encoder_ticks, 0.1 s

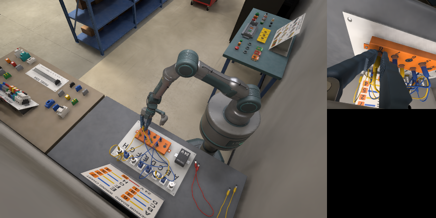R joints 117 60 100 -106 -32 41, -118 -565 60, 38 -36 -85, 72 70 3, 12. Torso joints 400. Base. Camera 493 -655 1254, -52 18 -84, 25 97 5
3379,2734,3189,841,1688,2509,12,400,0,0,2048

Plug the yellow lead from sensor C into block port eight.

3376,2749,3179,844,1695,2510,0,400,0,0,2048
